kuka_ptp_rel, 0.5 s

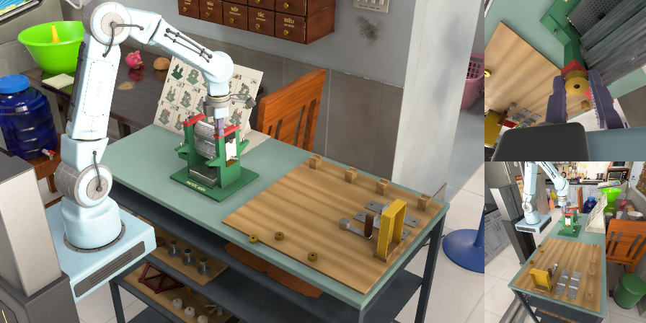R joints 0 15 -21 115 -9 60 171, 451 -122 213, 0 0 -100, 52 86 0, 24. Torso joints 544. Base. Camera -562 -1096 955, 64 57 -52, 65 -76 -3

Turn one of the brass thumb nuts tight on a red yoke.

PTP_REL {A1 0.09, A2 0.11, A3 0.11, A4 -0.13, A5 0.00, A6 0.02, A7 1.13}
GRIP(39.4)
